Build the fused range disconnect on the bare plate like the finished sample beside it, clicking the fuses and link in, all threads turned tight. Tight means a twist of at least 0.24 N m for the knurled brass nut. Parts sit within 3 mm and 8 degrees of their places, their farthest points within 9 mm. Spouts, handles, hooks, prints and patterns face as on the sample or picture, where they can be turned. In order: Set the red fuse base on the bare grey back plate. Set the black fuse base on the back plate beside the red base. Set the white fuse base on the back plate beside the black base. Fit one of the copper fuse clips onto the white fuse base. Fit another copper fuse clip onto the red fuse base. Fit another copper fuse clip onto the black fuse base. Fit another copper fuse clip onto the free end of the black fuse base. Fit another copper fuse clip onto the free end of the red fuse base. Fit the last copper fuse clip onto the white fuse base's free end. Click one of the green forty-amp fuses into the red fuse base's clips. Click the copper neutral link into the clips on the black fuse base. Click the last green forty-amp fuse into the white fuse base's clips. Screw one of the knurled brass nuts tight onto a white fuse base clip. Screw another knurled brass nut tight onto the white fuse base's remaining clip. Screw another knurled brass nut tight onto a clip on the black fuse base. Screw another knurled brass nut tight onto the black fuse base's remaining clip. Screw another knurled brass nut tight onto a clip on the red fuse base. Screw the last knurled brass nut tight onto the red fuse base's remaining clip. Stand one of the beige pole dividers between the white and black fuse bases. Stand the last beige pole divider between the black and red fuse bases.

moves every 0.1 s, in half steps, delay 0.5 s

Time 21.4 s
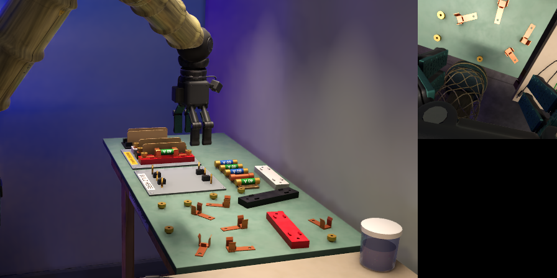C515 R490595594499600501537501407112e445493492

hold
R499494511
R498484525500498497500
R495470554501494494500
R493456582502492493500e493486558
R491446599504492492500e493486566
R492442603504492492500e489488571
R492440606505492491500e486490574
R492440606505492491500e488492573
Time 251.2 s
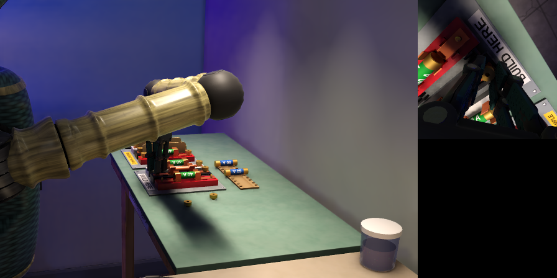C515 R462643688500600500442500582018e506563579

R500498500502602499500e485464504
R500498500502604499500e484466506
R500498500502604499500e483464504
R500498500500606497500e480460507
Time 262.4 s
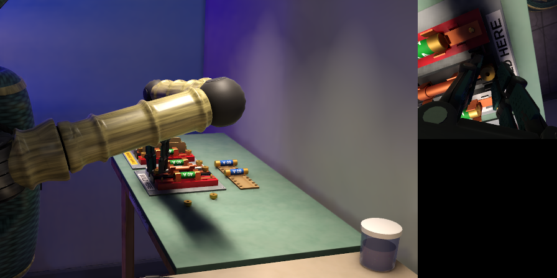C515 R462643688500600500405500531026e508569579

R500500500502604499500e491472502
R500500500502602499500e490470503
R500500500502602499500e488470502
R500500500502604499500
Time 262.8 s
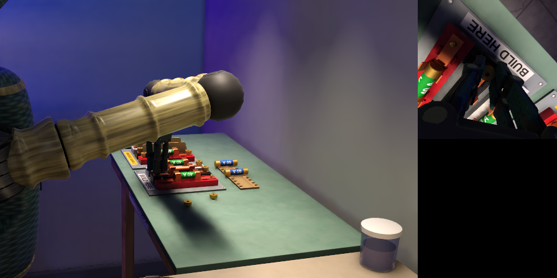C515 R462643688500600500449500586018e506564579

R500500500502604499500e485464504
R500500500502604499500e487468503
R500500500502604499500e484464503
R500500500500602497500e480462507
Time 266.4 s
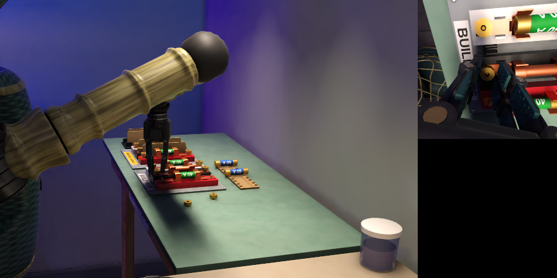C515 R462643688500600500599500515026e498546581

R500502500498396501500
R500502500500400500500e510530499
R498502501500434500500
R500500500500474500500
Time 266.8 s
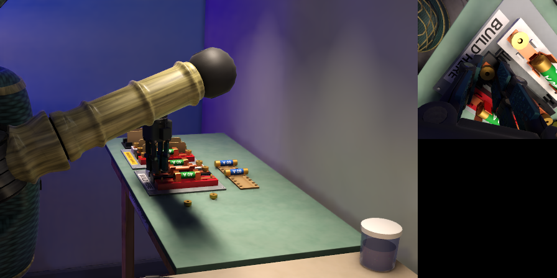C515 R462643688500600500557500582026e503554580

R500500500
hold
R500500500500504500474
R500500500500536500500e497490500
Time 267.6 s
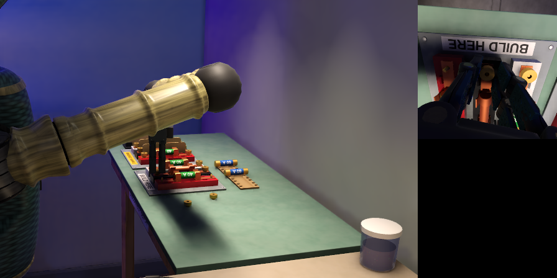C515 R462643688500600500492500600026e505560579

R500498500500606500500e484464506
R500498500502606499500e481462505
R500498500502606499500
R500498500502606499500e478460508
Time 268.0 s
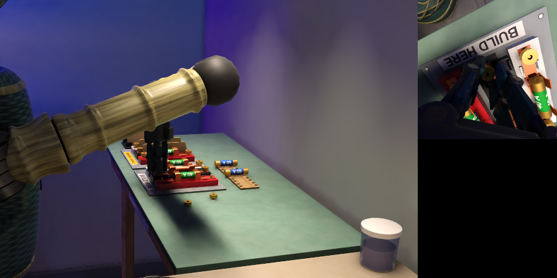C515 R462643688500600500564500577018e503555580

R500498500502606499500
R500498500500604497500e472456510
R500498500500606497500
R500498500500610497500e463450512
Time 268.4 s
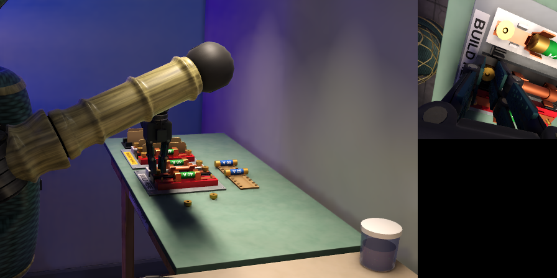C515 R462643688499600500600501508018e499547581

R500498500500612497500
R500498500500612497500e456448516
R500498500500614497500
R500500500500486500500e504504499
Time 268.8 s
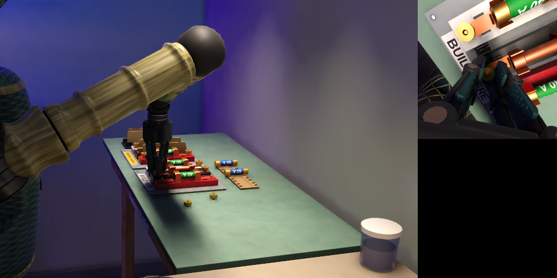C515 R462643688499600500575501434018e493538583

hold
hold
hold
hold
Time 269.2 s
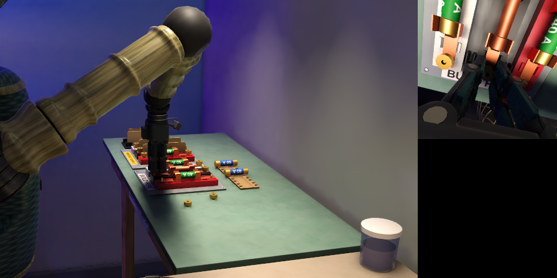C515 R462644688500600500512500401018e484527586

R500500500500496500510
R500496500500496500508
R500478500500494500500
R502460493500488500513
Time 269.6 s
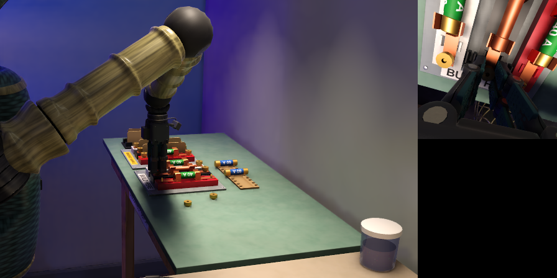C515 R462643688500600500536500407018e487530585

R517452465500460500500e526494447
R536454436500430500500e550508416
R547470419498414501500e558520404
R546490418498410501500e558530407
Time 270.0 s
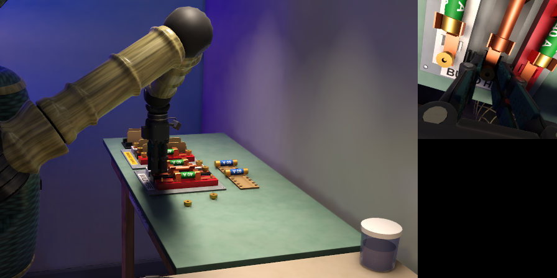C515 R462642688500600500538500408026e487529585

R542502423498406501500e555536413
R542502426497406500500e549538415
R541506424497406500500e543540417
R539508425500408500500e537540417
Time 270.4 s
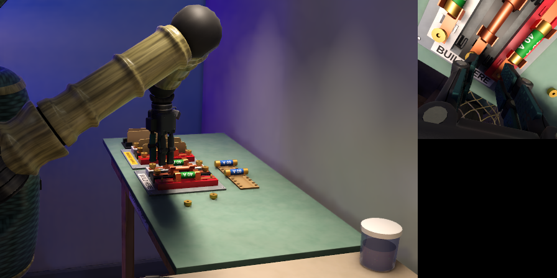C515 R468633676500600500574500433038e496530569

R539516425500408500500e535544414
R541526427498410501500e530548420
R534542438497422500500e526548437
R526552453499436498500e521546456
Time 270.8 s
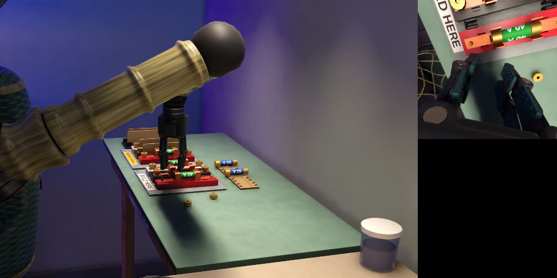C515 R478633659500600500600500498038e507538550

R514546476500456500500
R505534491498474501500
R500518497
hold
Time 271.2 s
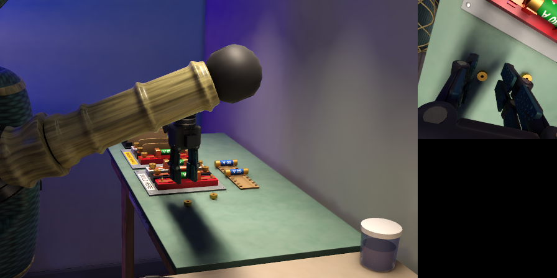C515 R487640643500600500577500564038e513548532

hold
hold
R499508498
R499516496502502499500
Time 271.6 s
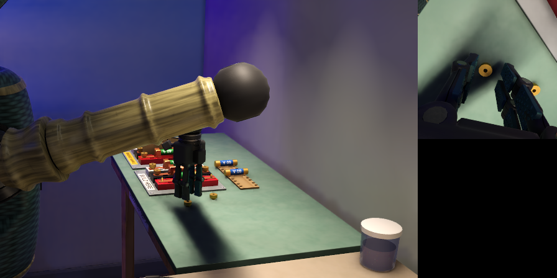C515 R488647640499600500565500576038e515554529

R499518496
R499518498500502500475
R498512501e504512505
R500506503
hold
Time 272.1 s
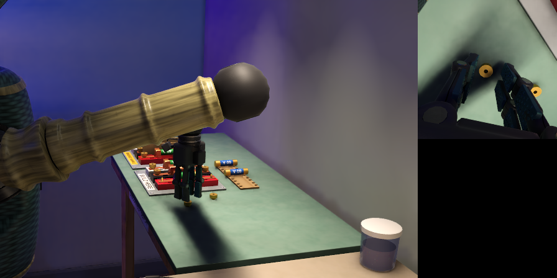C515 R488648640500600500566500576038e516554529

hold
R500500500500500500493
R500500500500500500504
hold
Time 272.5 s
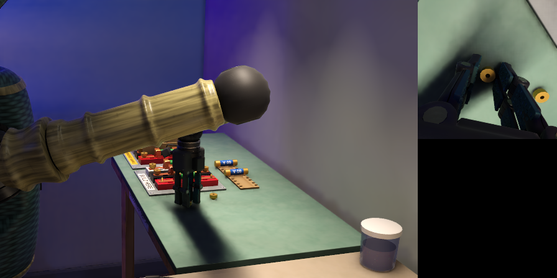C515 R488651640500600500566500575019e516556530

hold
R501482502499492498500
R502458506499480498500
R505434522500456500500e494484502
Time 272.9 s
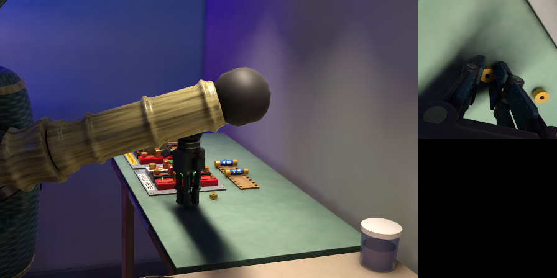C515 R488651640500600500566500575019e516556529

R512426539500430500500e497494515
R521438556498416501500e498502535
R524458569498410501500e500512552
R525478573500410500500e502524558
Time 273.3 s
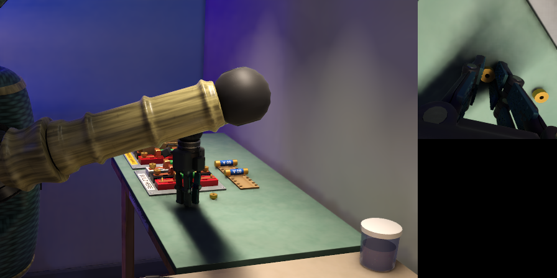C515 R488648640500600500563500578019e515553529

R526488575502408499500e502528561
R526496575500408500500e500530562
R527500576500410500500e497532565
R528504578502412499500e495534566
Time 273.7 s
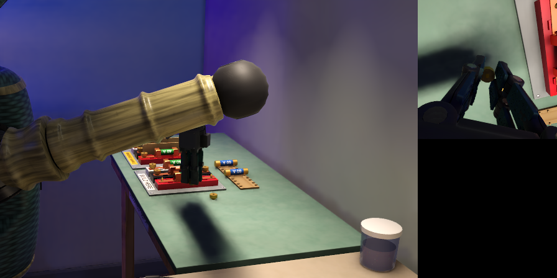C515 R492634649500600500515500599019e515554536

R528508578502414499500e492534569
R525520570502424499500e491534565
R520530561502438499500e491532555
R514532538502458499500e495528535
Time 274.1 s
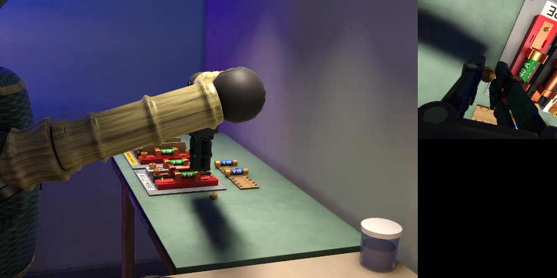C515 R498632668499600499442500581019e515561550

R506528516502476499500e500522516
R500518503502488499500
R500506500
hold
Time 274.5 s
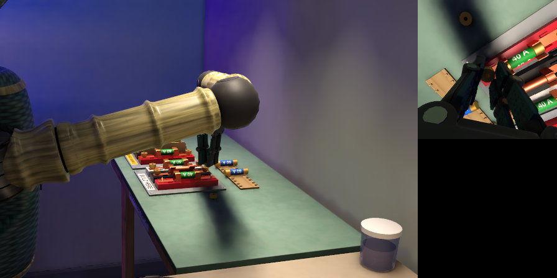C515 R504635681499600499409500542019e513568564

hold
R502502499
R502506499
R500510500
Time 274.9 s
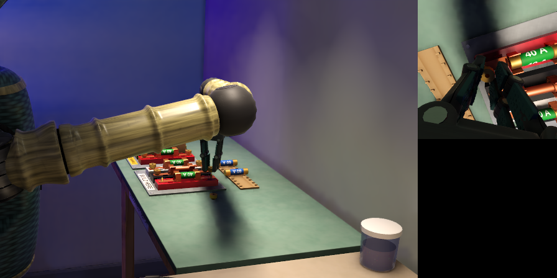C515 R505640685500600500403500526019e513571566

R500512500
R500512500
R500512500500508500490
R498508501500542500500e498498504
R498502501500580500500e497492503
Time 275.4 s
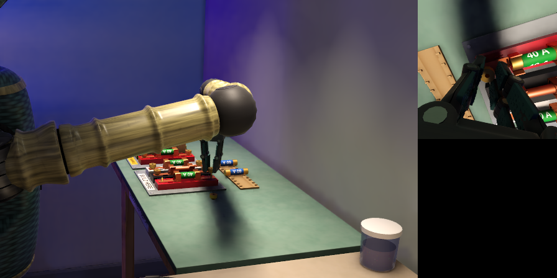C515 R505641685500600500403500526019e513571566

R498500501502598499500e497486503
R500500500502602499500
R500500500502602499500e495482504
R500500500499602498500
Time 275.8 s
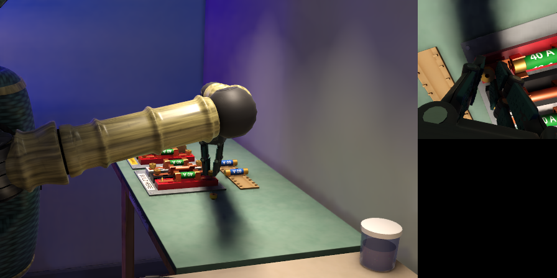C515 R505643685500600500405500532019e513572567

R500500500500604500500e494480505
R500500500502606499500e494480505
R500500500500606497500
R500500500500604497500e491476505
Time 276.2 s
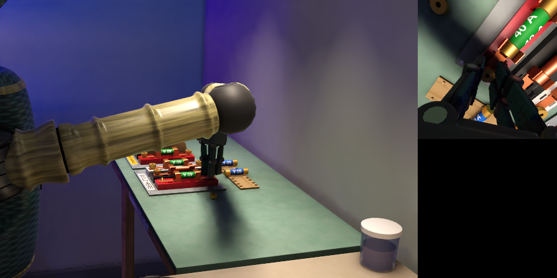C515 R505643685500600500450500587018e512568567

R500500500500604497500
R500500500502606499500e490472506
R500500500502606499500e490472506
R500500500502606499500e490474506
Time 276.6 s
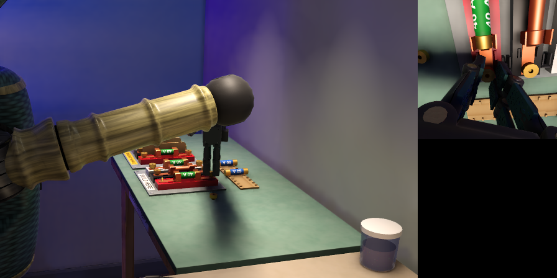C515 R505643685500600500536500593018e511563568

R502500499502604499500
R502500499500604497500e485468507
R502498499500606497500
R502498499502606496500e482464510
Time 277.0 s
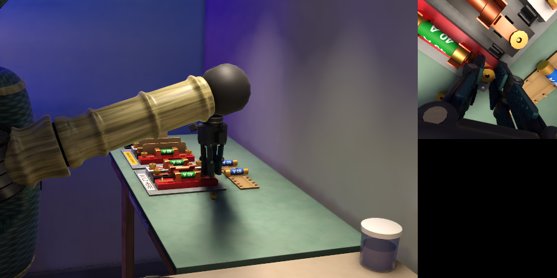C515 R505643685500600500587500548018e509558569

R500498500500604497500
R502498499500604497500e479462512
R502498499500606497500
R502498499500608497500e473460517
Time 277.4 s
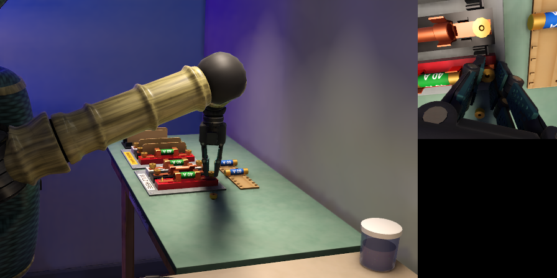C515 R505643685499600500593501462018e506551571

R502498499500608497500
R502498499500610497500e468458521
R502496499500610497500
R503496500500610497500e462458526
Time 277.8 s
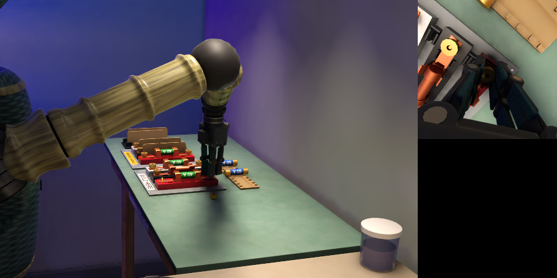C515 R505644685499600500538501407018e501543573

R503496500500608497500
R503496500500574497500e471472519
R503496500500530497500
hold
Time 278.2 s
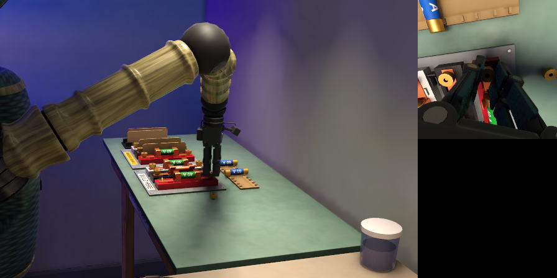C515 R505644685499600501467500406018e495535577

hold
R500496500499450498510
R498494501499404498507e530530480
R498496501500388500500
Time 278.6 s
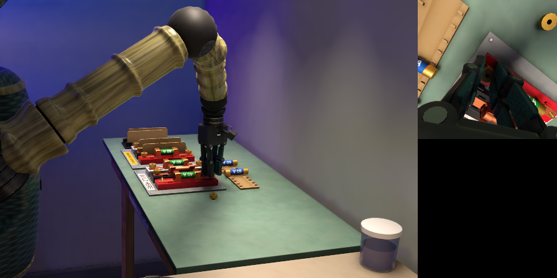C515 R505644685500600500417500444018e490530580

R500500500498390501500e536542478
R498502501497392500500e535544479
R498502501500392500500
R500500500498392501500e527540483
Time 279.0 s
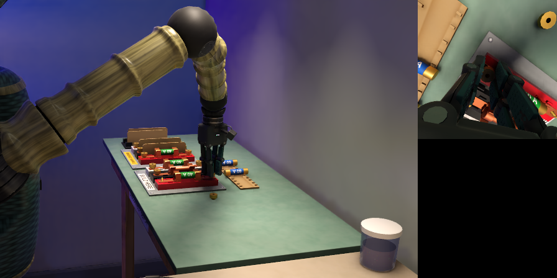C515 R505643685500600500433500426029e493533578

R499500498498392501500
R500500500500392500500e524538485
R500500500500394500500
R500500500498396501500e518534490
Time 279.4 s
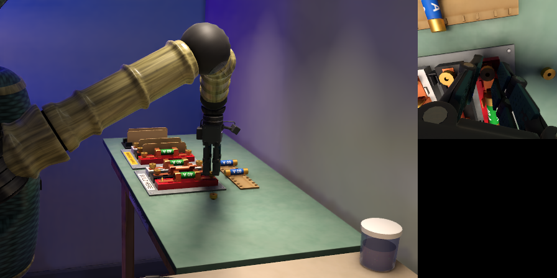C515 R505643685500600500520500402026e500541574

R498500501498396501500e516534492
R498502501499396498500e515534493
R500500500500398500500
R499500498498398501500e512528493
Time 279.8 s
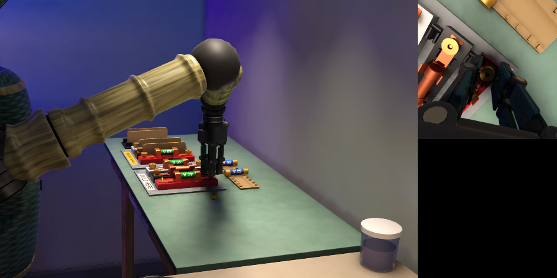C515 R505643685500600500585500447026e505549571

R500500500500396500500e513530494
R500502500500396500500
R500500500500396500500e509524495
R498498501498396501500e509528498
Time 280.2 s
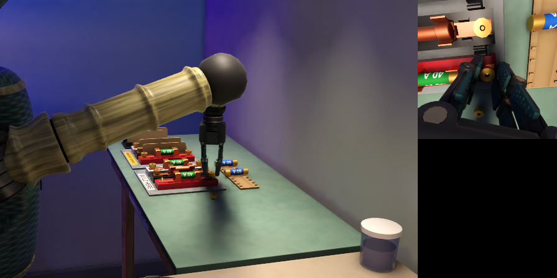C515 R505643685500600500598500522026e508556569

R498500501498396501500e509530498
R500500500500396500500
R499502498500396500500e506520498
R500500500500396500500e507526496
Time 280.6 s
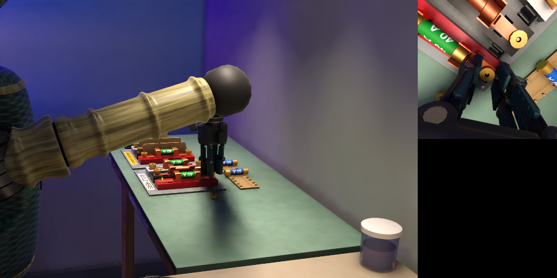C515 R505643685500600500554500584026e510562568

R500500500500396500500
R500500500500398500500e504518499
R497500500499406498500
R498500501498444501500e501510502
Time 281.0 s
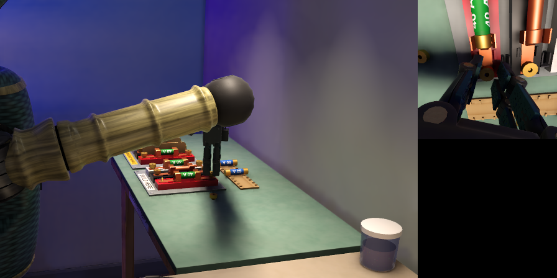C515 R505643685500600500488500599026e512567567

hold
R500500500500498500500
hold
R500500500500510500474
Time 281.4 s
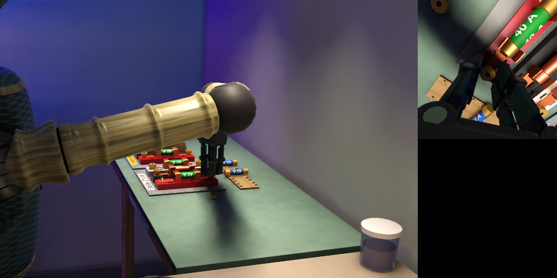C515 R505643685500600500417500556026e513571567

R500500500500548500500e498494501
R500500500502586499500e497486500
R499498498502602499500e497484500
R499498498500604500500
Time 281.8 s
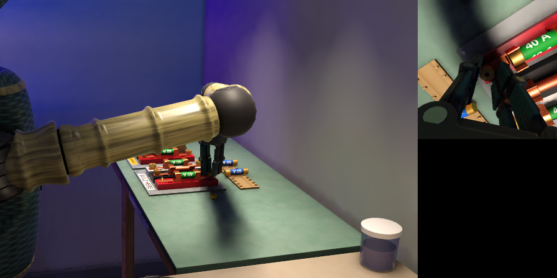C515 R505643685500600500413500549026e513572567

R499498498500604500500e494478502
R499498498502602499500e495484504
R500498500502602499500
R500498500502604499500e492476506
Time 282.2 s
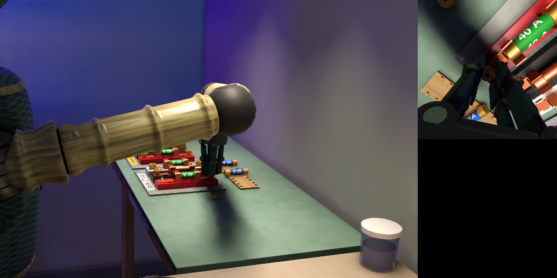C515 R505643685500600500442500581018e513569567

R500498500500604497500
R500498500500602497500e491474505
R500498500500602497500
R500498500500604497500e488472505
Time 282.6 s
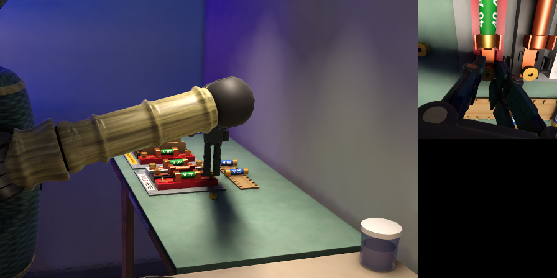C515 R505643685500600500516500599018e511564568

R500498500500604497500
R500498500500604497500e487468506
R500498500500604497500
R500498500500604497500e484466508
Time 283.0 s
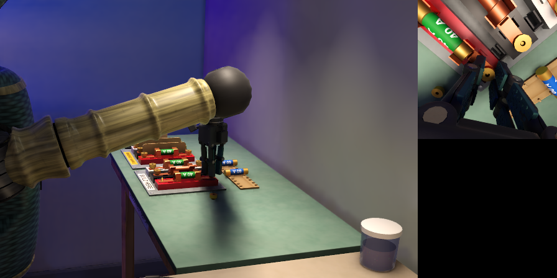C515 R505643685499600500586501551018e509559569

R500498500500604497500e484468508
R500498500500606497500
R500498500500608497500e477460514
R500498500500610497500
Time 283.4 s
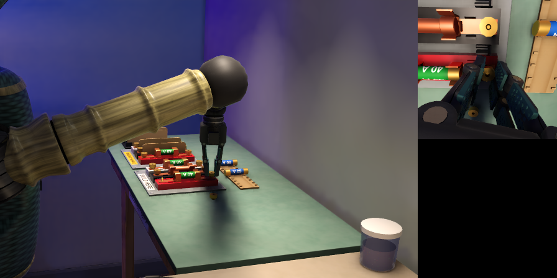C515 R505643685499600500599501485018e507553570

R500498500500608497500e473460517
R500498500500608497500
R500498500500610497500e469460518
R500498500500612497500
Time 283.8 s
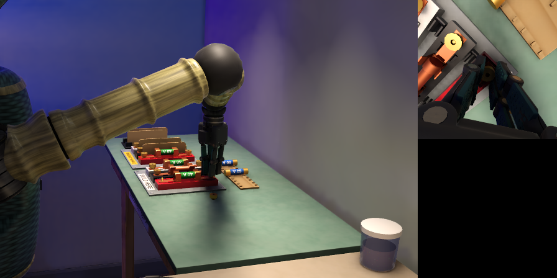C515 R505643685499600500549501413018e503546572

R500498500502612499500e462456524
R500498500500612497500e461458525
R499498498500584497510
R499496498500500497508
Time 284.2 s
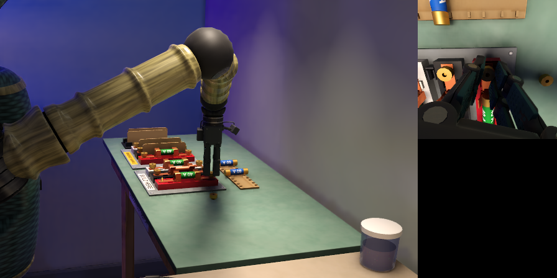C515 R505643685499600500480500402018e497538576

R502496499499422498500e526524481
R502498499498390501500
R502502499498386501500e539544475
R498500501500388500500e536544478
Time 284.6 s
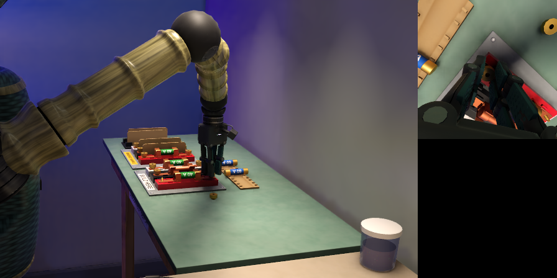C515 R505644685499600500415499448018e489530581

R498500501500392500500e531542482
R500502500500394500500e528540484
R500502500498392501500e525540487
R500500500497392500500e522538489
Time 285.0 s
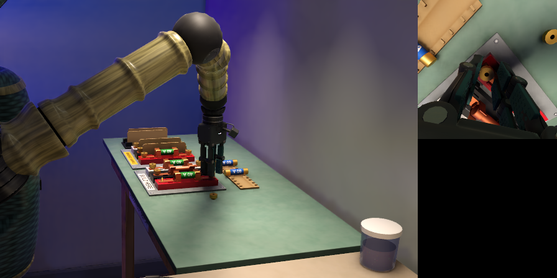C515 R505643685500600500453500411026e496536576

R498500501499392498500
R498500501500392500500e519534489
R500500500498394501500
R502500499498396501500e516534492
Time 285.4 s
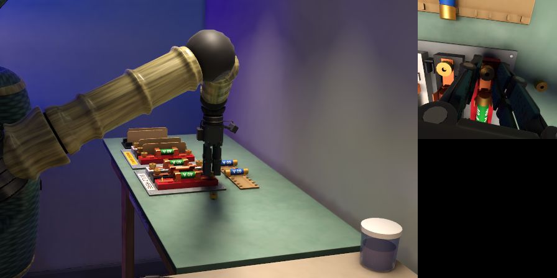C515 R505643685500600500543500410026e502545572

R498500501498398501500e515534490
R498500501500398500500
R500500500500396500500e512528493
R500500500500396500500
